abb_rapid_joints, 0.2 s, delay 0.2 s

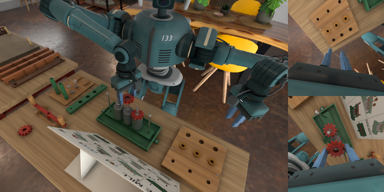R joints 123 17 -108 111 -62 73 19, 349 -14 1007, 0 -1 -100, 91 -41 0, 56. L joints 89 91 -67 125 103 -107 -18, 306 385 1029, 1 0 -100, -82 -58 -1, 27. Torso joints 358. Base. Camera 740 201 1475, -66 -24 -72, -38 92 5
T_ROB_R: MoveAbsJ [123.4,16.6,-108.2,111.3,-62.1,73.1,19.3], vmax, fine, tool0;
T_ROB_R: g_MoveTo 56.0;
T_ROB_L: MoveAbsJ [89.4,90.9,-67.3,125.2,102.9,-107.3,-18.5], vmax, fine, tool0;
T_ROB_L: g_MoveTo 26.8;
Set_torso [358.4];
Set_base [0.0,0.0,0.0];

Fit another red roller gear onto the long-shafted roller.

T_ROB_R: MoveAbsJ [122.5,16.4,-109.1,111.8,-63.3,72.0,19.8], vmax, fine, tool0;
T_ROB_R: g_MoveTo 46.1;
Set_base [-0.2,0.0,0.0];
